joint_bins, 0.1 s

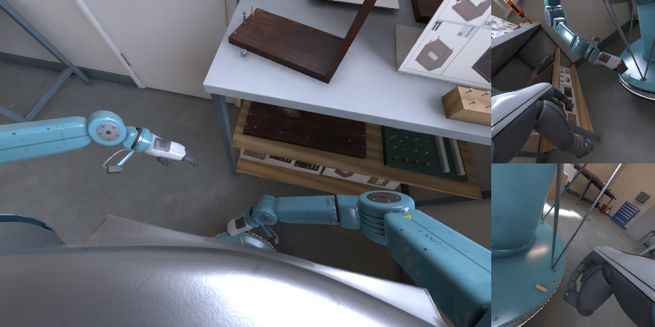R joints 61 12 -113 84 67 -30 -36, 232 35 358, -15 -5 -99, -40 92 1, 0, tips 18 38 106, 19 50 107, 7 44 68. L joints 41 78 -54 123 88 -39 -48, 404 261 555, -2 0 -100, -24 97 1, 49, tips 16 -3 123, 16 -91 126, 6 -43 74. Torso joints 53. Base. Head 12 69. Camera 254 12 1071, 35 7 -93, 21 -98 0

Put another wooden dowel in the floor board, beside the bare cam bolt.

128 128 128 128 128 128 128 1 128 128 128 128 128 128 128 128 128 138 127 135 132 136 113 132 93 128 125 123 128 133 121 128 128 128 128 128 128 128 128 128
